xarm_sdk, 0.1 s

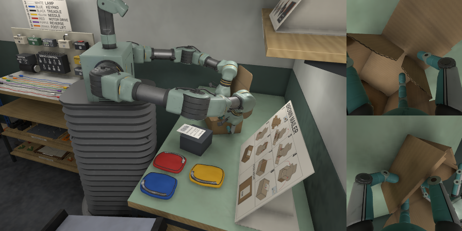R 586 -64 50, -8 56 -82, -11 82 57, 10, tips 0 -21 132, 6 6 134, -6 6 133. L 575 121 41, -17 -2 -99, 25 96 -7, 117, tips 0 41 147, 103 -58 122, -32 -25 146. Base. Camera 304 -1028 645, 1 87 -49, 100 -1 1
right.set_servo_cartesian([586.2, -64.3, 50.3, 145.5, -0.1, -172.4])
right.set_gripper_position(59)
right.move_thumb(0.0, -21.4, 131.7)
right.move_index(5.8, 6.4, 133.8)
right.move_middle(-6.3, 6.0, 133.4)
left.set_servo_cartesian([575.3, 120.8, 41.2, -176.1, -8.9, 164.6])
left.set_gripper_position(697)
left.move_thumb(0.0, 40.5, 147.2)
left.move_index(102.9, -57.7, 121.6)
left.move_middle(-31.8, -25.0, 146.4)
base.move(0.0, 0.0, 0.0)

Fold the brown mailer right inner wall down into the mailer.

right.set_servo_cartesian([585.9, -63.9, 49.6, 145.0, 0.0, -172.2])
right.set_gripper_position(0)
right.move_thumb(0.0, -16.3, 130.1)
right.move_index(1.3, 0.1, 128.5)
right.move_middle(-1.7, 1.0, 129.1)
left.set_servo_cartesian([576.3, 121.9, 39.9, -176.5, -8.3, 164.5])
left.set_gripper_position(684)
left.move_thumb(0.0, 40.5, 146.7)
left.move_index(99.6, -58.8, 124.0)
left.move_middle(-32.9, -25.6, 146.5)
base.move(0.0, 0.2, 0.0)
